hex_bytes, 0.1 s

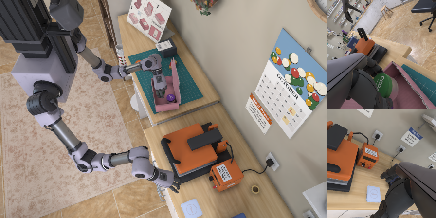R -20 1273 417, 0 100 0, 100 0 -7, 96, tips 15 -12 123, 26 105 124, 5 106 125, -16 106 122, -40 102 103. L -55 1377 1039, 18 98 2, -11 0 99, 49, tips 15 -15 124, 23 -79 125, 5 -79 125, -12 -43 56, -28 -40 51. Base. Camera 1497, -2 83 55, 100 3 0

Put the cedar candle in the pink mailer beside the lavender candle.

8008008008008008000008008008008008008008008008008008008008008008008238058A6800800800A44800800800800800800800800800800800800800800800800800800
